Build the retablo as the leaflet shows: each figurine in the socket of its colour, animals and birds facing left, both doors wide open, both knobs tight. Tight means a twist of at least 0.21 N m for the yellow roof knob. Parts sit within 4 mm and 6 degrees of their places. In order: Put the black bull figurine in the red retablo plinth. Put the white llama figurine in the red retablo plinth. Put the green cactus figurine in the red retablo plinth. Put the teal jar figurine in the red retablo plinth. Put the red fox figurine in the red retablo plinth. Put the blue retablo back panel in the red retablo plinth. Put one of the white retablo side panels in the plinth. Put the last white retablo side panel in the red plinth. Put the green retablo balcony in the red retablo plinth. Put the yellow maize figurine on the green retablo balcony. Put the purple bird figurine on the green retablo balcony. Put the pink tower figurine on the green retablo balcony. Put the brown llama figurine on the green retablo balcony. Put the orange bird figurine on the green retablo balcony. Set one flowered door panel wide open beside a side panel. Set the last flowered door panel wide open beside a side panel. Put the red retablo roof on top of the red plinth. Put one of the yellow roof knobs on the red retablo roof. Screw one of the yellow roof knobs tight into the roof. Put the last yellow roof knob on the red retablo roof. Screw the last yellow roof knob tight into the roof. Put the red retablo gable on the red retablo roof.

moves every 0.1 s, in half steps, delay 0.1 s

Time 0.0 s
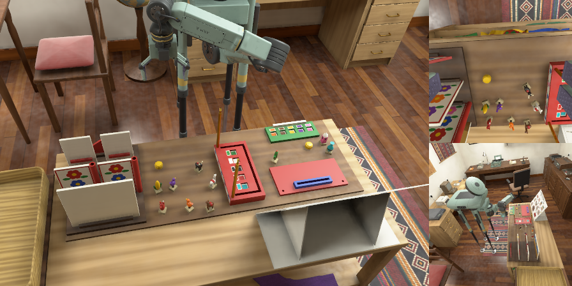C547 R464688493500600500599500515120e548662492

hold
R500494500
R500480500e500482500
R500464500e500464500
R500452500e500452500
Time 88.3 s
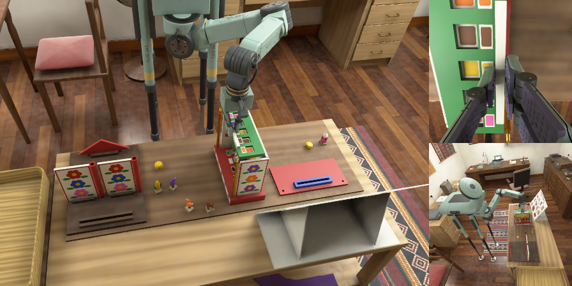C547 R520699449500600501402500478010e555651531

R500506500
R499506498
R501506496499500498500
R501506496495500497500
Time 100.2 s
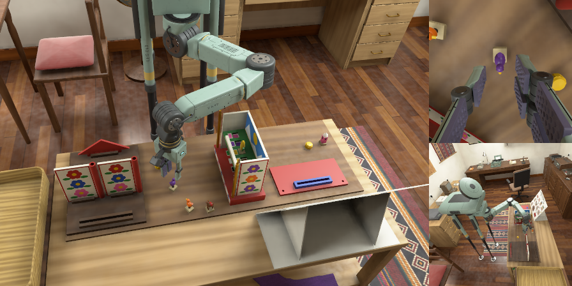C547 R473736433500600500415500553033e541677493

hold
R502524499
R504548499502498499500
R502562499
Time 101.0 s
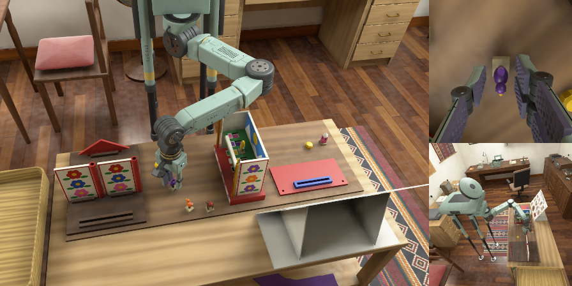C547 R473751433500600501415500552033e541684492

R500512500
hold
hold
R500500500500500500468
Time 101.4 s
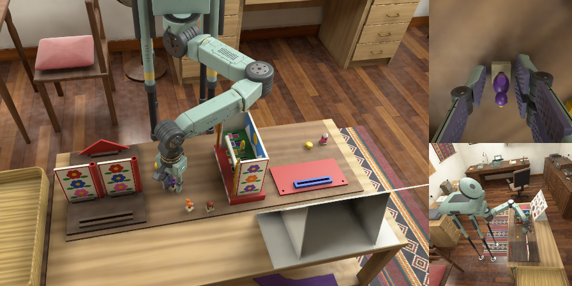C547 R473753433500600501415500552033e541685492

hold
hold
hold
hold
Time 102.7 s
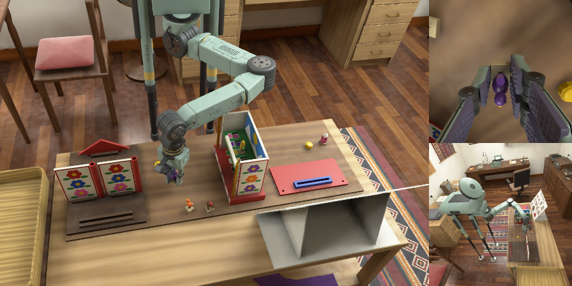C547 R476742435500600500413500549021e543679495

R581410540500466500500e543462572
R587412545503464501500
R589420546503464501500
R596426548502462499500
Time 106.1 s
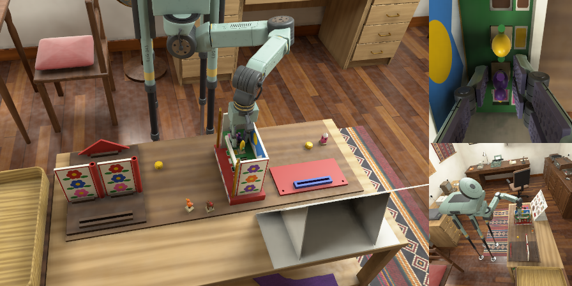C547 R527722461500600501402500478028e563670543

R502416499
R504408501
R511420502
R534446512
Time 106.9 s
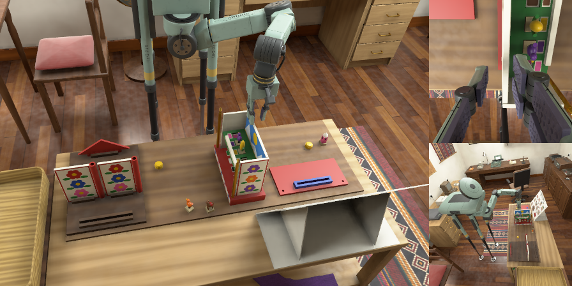C547 R545700467500600501402500479029e561659553

R617500541
R618500543e499504540
R617504541e492486539
R615516539e495494529
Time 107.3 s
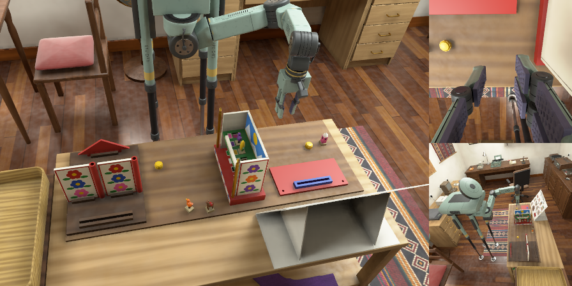C547 R567700474499600501402499479033e561661560

R615532541
R613556540
R605578536500502500500
R603590535
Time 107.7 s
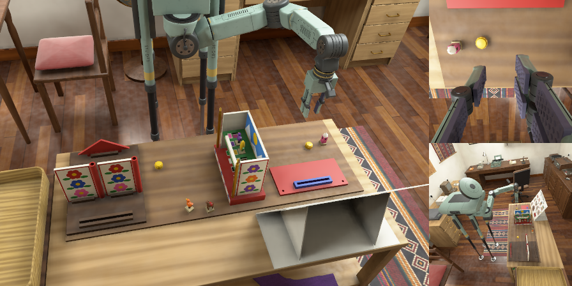C547 R591708483499600501402499480033e561664566

R600596534
R588598529
R570596525
R543576515
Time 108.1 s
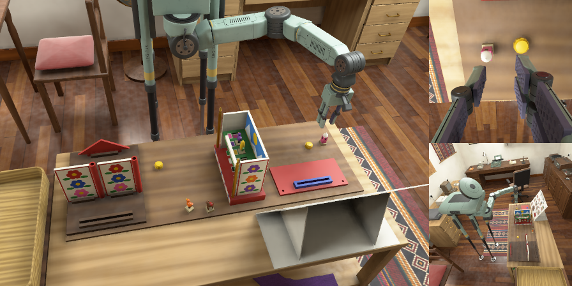C547 R610728490498600501402498480033e564674566

R518548504
R506524498
hold
hold
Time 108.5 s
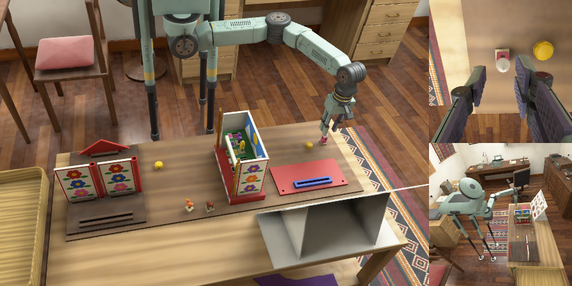C547 R614737491499600501402499480033e564680566

hold
hold
R496512499499496498500
R493524498499492498500
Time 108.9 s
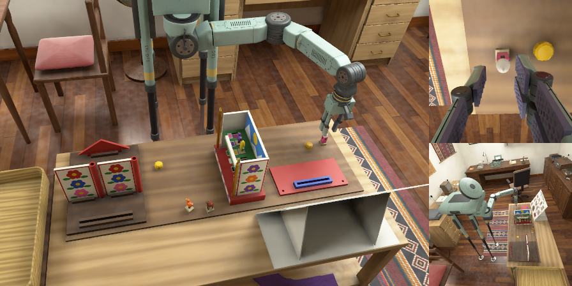C547 R614737491499600500402500480033e564680566

R495532497499492498500
R499530498
R500540500
R500550500
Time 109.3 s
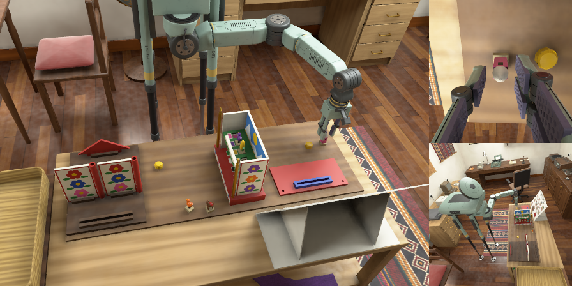C547 R613743490501600500403501476033e564682567

R500546500
R500534500
R500522500
R501514502
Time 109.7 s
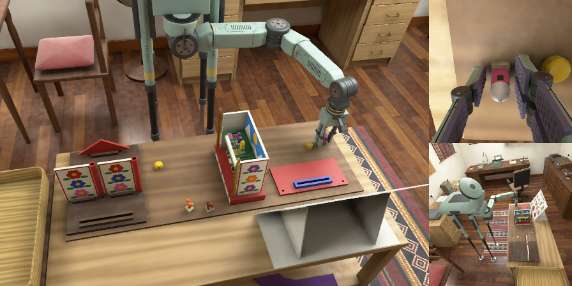C547 R613752490501600500403501476033e565687567

hold
hold
R499498498500500500468
hold
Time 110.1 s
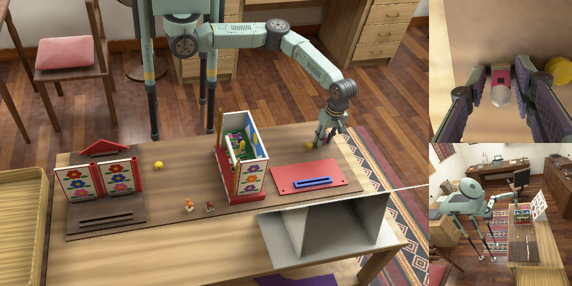C547 R613753491501600500403501476031e565688567

R500500500
hold
hold
hold
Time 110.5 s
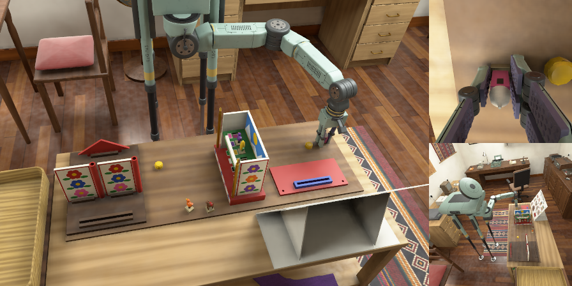C547 R613753491501600500403501476022e565688567

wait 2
R497486499
R493466498
R472436493
R449414488
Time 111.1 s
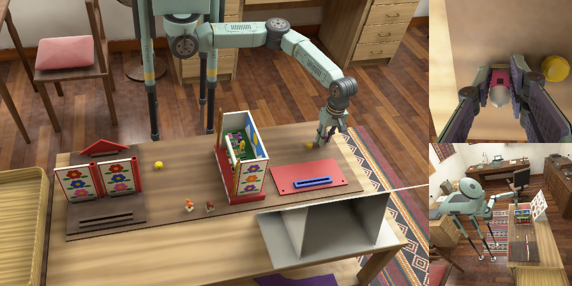C547 R613750490501600500403501476021e564686567

R423402479
R408406476501502502500
R399408475
R396406474
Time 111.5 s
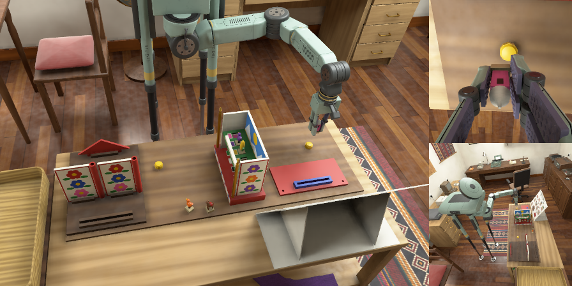C547 R598731487502600500403501476021e563676570

R394408475e493456492
R394408475
R392406473
R392410473
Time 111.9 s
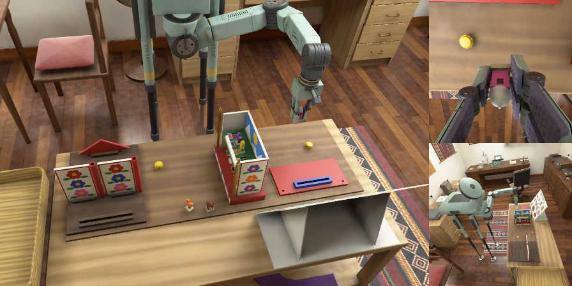C547 R574709481501600500403501477021e561663569

R389426472501502502500
R382440468
R380466469
R378488470
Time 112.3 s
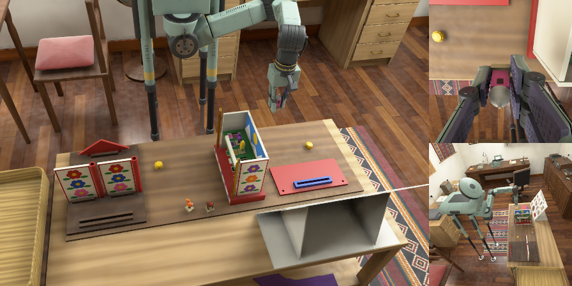C547 R554696476501600500403501478021e559655564

R390506474
R401518476501502504500e505506452
R428544482e517540456
R461572490e521554474
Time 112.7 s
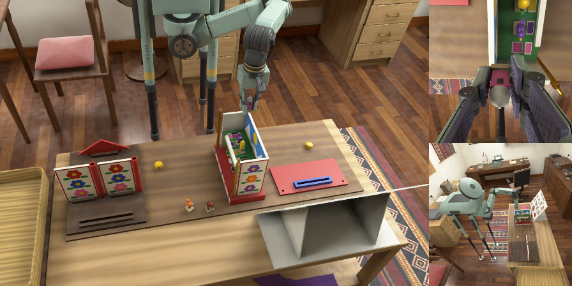C547 R531696471501600501402501478021e558651555

R485590494
R496592499498500501500
R500574500
R500546500
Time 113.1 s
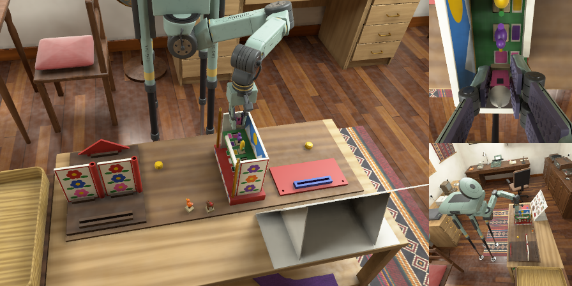C547 R525713469500600501402500478021e562662551

R500522500
hold
hold
R500500500
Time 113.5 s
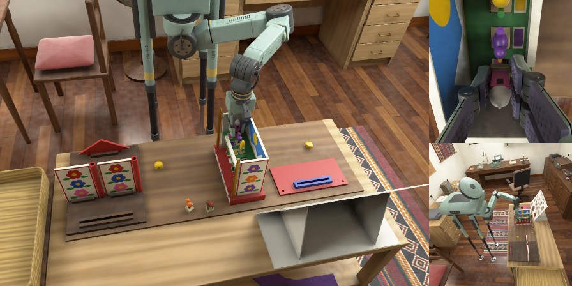C547 R525719469500600500402500478021e562664551

R500502500
R500506500
R500508500
R500510500
R499512498
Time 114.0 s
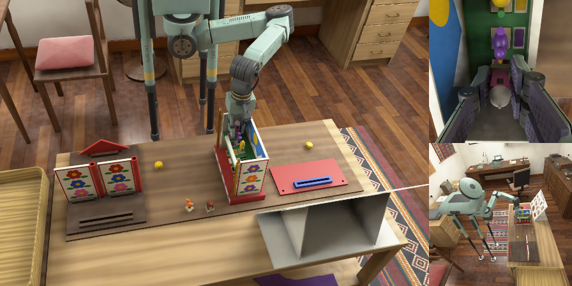C547 R525720469500600501402500478021e562665551

R499512498500498500500
R500512500
R501512502
R501512502
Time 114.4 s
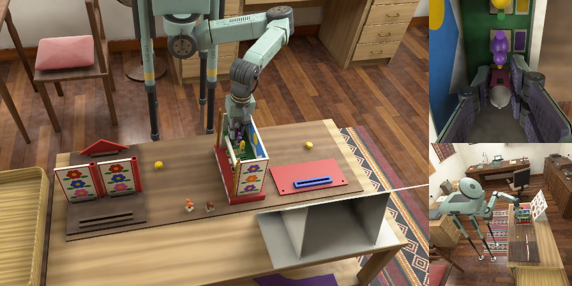C547 R525723469500600500403500478021e563666551

R500510500
hold
hold
R500502500502500499515
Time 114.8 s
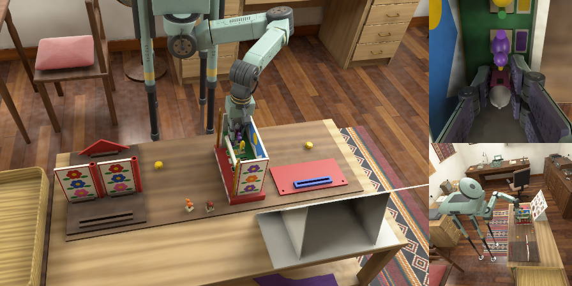C547 R525724469500600500403500478021e563667551

R500498500502500499506
R500484500
R499466498
R499442498500502500500
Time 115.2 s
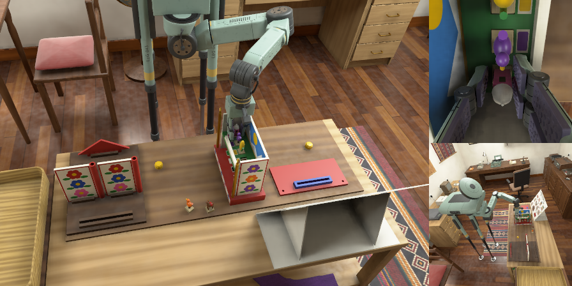C547 R526723469500600501403500478028e563666551

R497426491500506500500
R489434472500518500500
R480456448500534500505
R471480419500554500500
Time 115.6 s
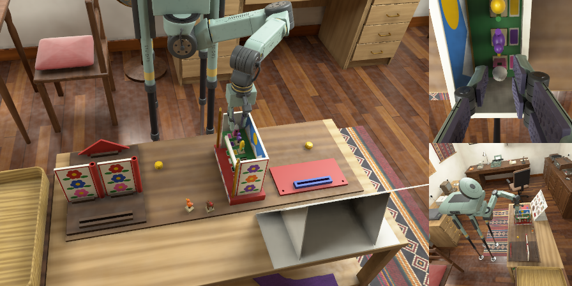C547 R525710467500600500401500483028e561660549

R461494397500570500500
R456502388500576500500
R455506384500580500500
R457522386500580500500
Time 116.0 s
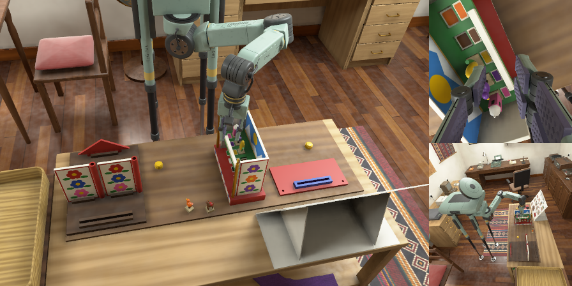C547 R517707447500600501404500529033e557661526

R457542386498578501500
R460570393498572501500
R464592405498566501500
R474602429497548499500
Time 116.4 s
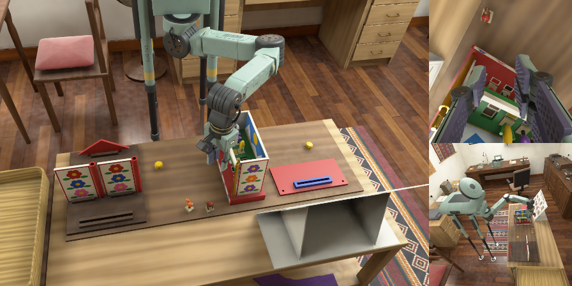C547 R508715424500600502434498575033e548668503

R483598455496532499500
R492576477496516499500
R500550494
R500524500
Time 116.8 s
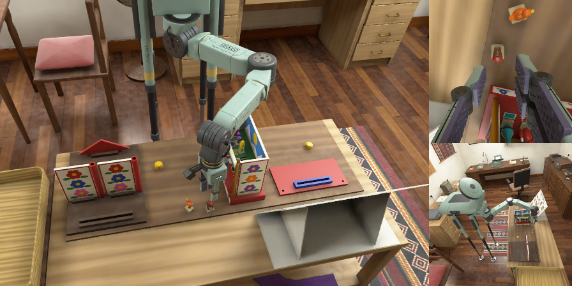C547 R504735413500600501455499589033e543679494

hold
hold
hold
R504514499
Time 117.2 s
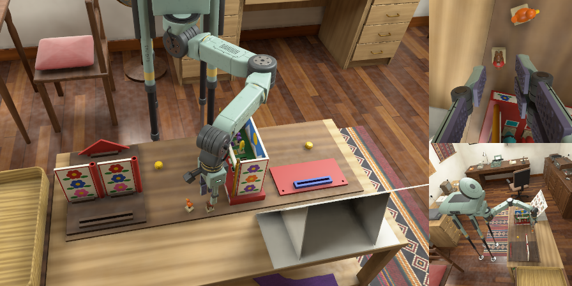C547 R504737413500600500455500589033e543680494

R503526497500502500500
R503532497
R501530497
R500540500
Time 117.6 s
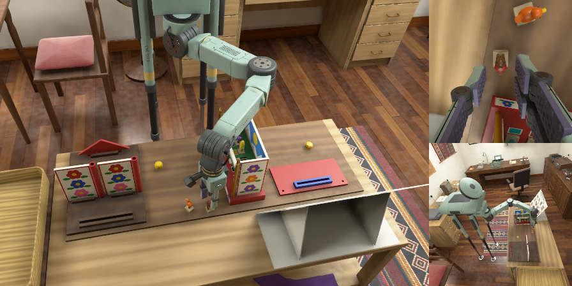C547 R505742413500600501456500590033e543682494

R500548500
R500546500
R501534502
R500520500
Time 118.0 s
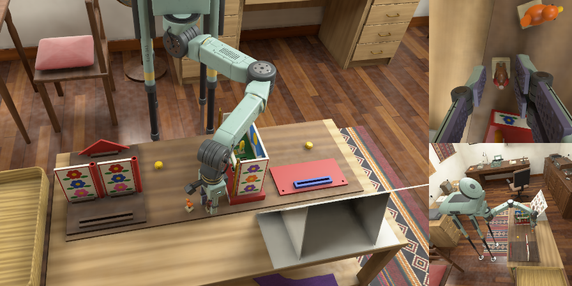C547 R505751413500600501456500590033e543687494

R500512500
R500506500
hold
hold
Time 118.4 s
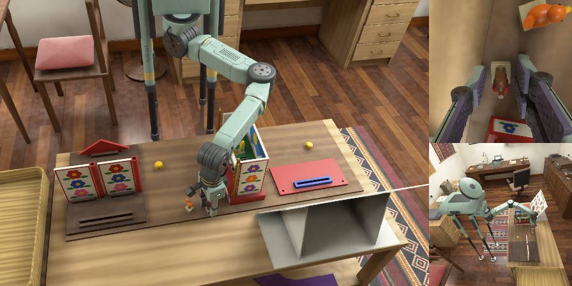C547 R505753413500600500456500590033e543688494

R500500500500500500468
hold
hold
hold
hold
